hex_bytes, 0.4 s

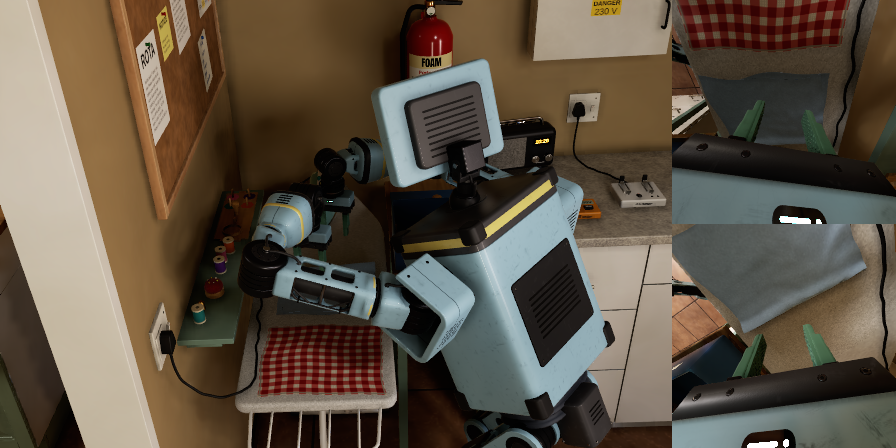R -67 1080 1724, 0 100 0, -96 0 28, 53. L -129 1077 1545, -1 100 0, -96 -1 29, 53. Base. Camera 2095, -3 52 85, 100 6 0

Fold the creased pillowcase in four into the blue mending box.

7FA9717D980D8064CF7E28886847D780E80B4D57E8800800800
